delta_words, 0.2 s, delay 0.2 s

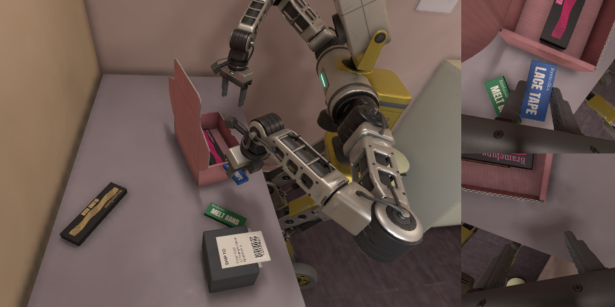R 71 549 866, 0 100 0, -72 0 69, 72. L 83 563 522, -18 95 27, 84 1 54, 35. Base. Camera 676, 8 69 72, 99 -12 0

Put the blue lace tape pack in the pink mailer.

R right 0 L left 28 up 1 away 110 tipaway 1 cw 8 close 6 B500500500
